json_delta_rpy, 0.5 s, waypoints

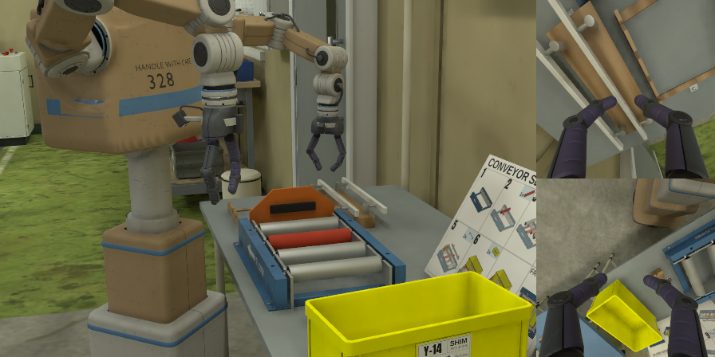R 386 -293 295, 0 0 -100, -8 100 0, 50, tips 0 -34 146, 0 33 146. L 227 530 144, -3 -2 -100, -98 -22 4, 24, tips 0 20 146, 0 -20 146. Base. Camera 1010 -1304 613, -45 86 -24, 89 46 -3

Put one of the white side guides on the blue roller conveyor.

{"right": {"position": {"x": 0.4, "y": 0.0, "z": -0.2}, "thumb": {"thumb_x": 0.0, "thumb_y": -0.3, "thumb_z": 0.0}, "index": {"index_x": 0.0, "index_y": 0.4, "index_z": 0.1}}, "left": {"position": {"x": 25.2, "y": 16.6, "z": -46.0}, "rotation": {"roll": 0.6, "pitch": 1.8, "yaw": 26.9}, "index": {"index_x": 0.0, "index_y": -0.1, "index_z": -0.1}}, "base": {"forward": -0.1, "left": 0.2, "turn_left": 0.0}}
